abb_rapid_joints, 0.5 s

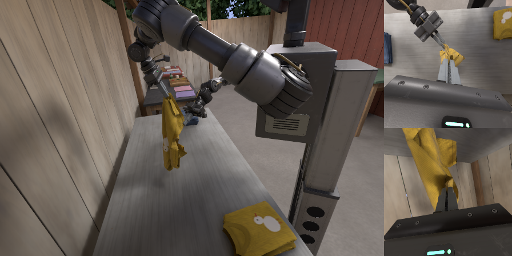R joints 70 38 -89 115 -20 -10 73, 503 7 286, 24 87 -43, -97 26 -1, 3. L joints 125 6 -125 74 -59 63 2, 546 66 456, -29 -26 -92, -34 93 -15, 4. Torso joints 849. Base. Camera 81 746 680, 41 -79 -45, -91 -41 -9
T_ROB_R: MoveAbsJ [70.2,37.6,-88.6,115.3,-20.4,-10.0,73.0], vmax, fine, tool0;
T_ROB_R: g_MoveTo 2.7;
T_ROB_L: MoveAbsJ [125.3,6.3,-124.9,73.7,-58.7,63.4,2.4], vmax, fine, tool0;
T_ROB_L: g_MoveTo 3.8;
Set_torso [849.2];
Set_base [0.0,0.0,0.0];

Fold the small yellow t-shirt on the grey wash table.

T_ROB_R: MoveAbsJ [83.8,41.1,-89.3,119.7,-34.0,-7.6,84.0], vmax, fine, tool0;
T_ROB_R: g_MoveTo 0.3;
T_ROB_L: MoveAbsJ [124.8,6.6,-124.5,74.2,-58.5,62.5,2.7], vmax, fine, tool0;
T_ROB_L: g_MoveTo 5.6;
